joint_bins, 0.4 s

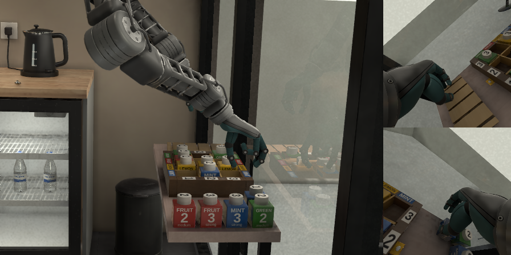R joints 8 49 -55 105 -7 -49 73, 431 -230 124, 8 0 -100, 100 -1 8, 43, tips 15 18 124, 24 76 125, 7 76 125, -10 40 66. L joints 3 71 -55 119 0 -39 70, 355 290 165, 0 0 -100, -98 19 0, 20, tips 15 -29 124, 24 -64 125, 6 -64 125, -10 -40 66. Torso joints 610. Base. Camera 116 -1829 582, 10 97 -22, 99 -10 4

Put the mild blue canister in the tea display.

132 136 131 104 138 157 126 114 128 128 128 128 128 128 128 128 128 128 128 128 128 128 128 128 128 128 128 54 128 128 128 128 128 128 128 128 128 128 128 128 128 128 128 128
